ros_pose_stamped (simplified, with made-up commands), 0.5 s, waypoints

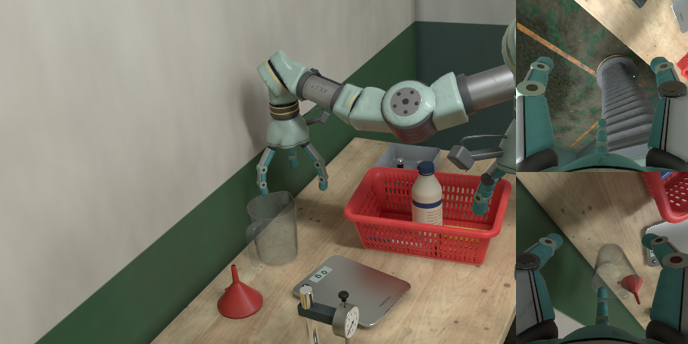R 409 -706 151, 0 0 -100, 59 81 0, 124, tips 0 -70 147, 61 35 147, -61 35 147. L 491 -54 372, 0 0 -100, 0 -100 0, 142, tips 0 82 147, 71 -41 147, -71 -41 147. Camera 1090 378 868, -43 -77 -47, -83 54 -13
right_pose: {position: {x: 0.4090, y: -0.7060, z: 0.1506}, orientation: {x: -0.308, y: -0.951, z: -0.001, w: 0.001}}
right_gripper: {position: 0.1241}
right_thumb: {thumb_x: 0.0000, thumb_y: -0.0699, thumb_z: 0.1469}
right_index: {index_x: 0.0606, index_y: 0.0353, index_z: 0.1466}
right_middle: {middle_x: -0.0606, middle_y: 0.0353, middle_z: 0.1466}
left_pose: {position: {x: 0.4909, y: -0.0540, z: 0.3721}, orientation: {x: -1.000, y: 0.000, z: 0.001, w: 0.001}}
left_gripper: {position: 0.1421}
left_thumb: {thumb_x: 0.0000, thumb_y: 0.0820, thumb_z: 0.1466}
left_index: {index_x: 0.0711, index_y: -0.0410, index_z: 0.1465}
left_middle: {middle_x: -0.0711, middle_y: -0.0410, middle_z: 0.1465}

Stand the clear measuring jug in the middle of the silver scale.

right_pose: {position: {x: 0.4841, y: -0.6824, z: 0.1650}, orientation: {x: -0.308, y: -0.949, z: 0.052, w: -0.044}}
right_gripper: {position: 0.1239}
right_thumb: {thumb_x: 0.0000, thumb_y: -0.0700, thumb_z: 0.1468}
right_index: {index_x: 0.0603, index_y: 0.0353, index_z: 0.1471}
right_middle: {middle_x: -0.0603, middle_y: 0.0353, middle_z: 0.1471}
left_pose: {position: {x: 0.4908, y: -0.0546, z: 0.3720}, orientation: {x: -1.000, y: 0.000, z: 0.000, w: 0.000}}
